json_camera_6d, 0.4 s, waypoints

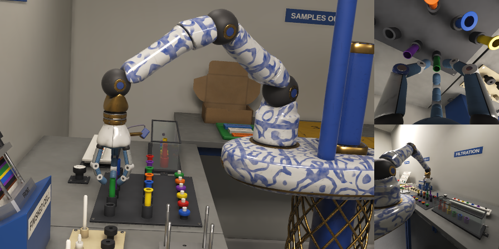R -196 141 1342, -7 97 22, 5 22 -97, 30, tips 0 -23 147, 20 11 147, -20 12 147. Base. Camera 512, 7 -97 -21
{"arm": {"position": [-0.196, 0.141, 1.342], "rotation": [0.996, 0.057, 0.067, 0.053, 0.220, -0.974], "gripper": 0.030, "thumb": [0.000, -0.023, 0.147], "index": [0.020, 0.011, 0.147], "middle": [-0.020, 0.012, 0.147]}, "base": [0.000, 0.000, 0.000]}

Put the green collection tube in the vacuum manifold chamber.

{"arm": {"position": [-0.196, 0.141, 1.343], "rotation": [0.996, 0.062, 0.066, 0.051, 0.214, -0.976], "gripper": 0.028, "thumb": [0.000, -0.020, 0.147], "index": [0.017, 0.010, 0.147], "middle": [-0.018, 0.010, 0.147]}, "base": [0.000, 0.000, 0.000]}
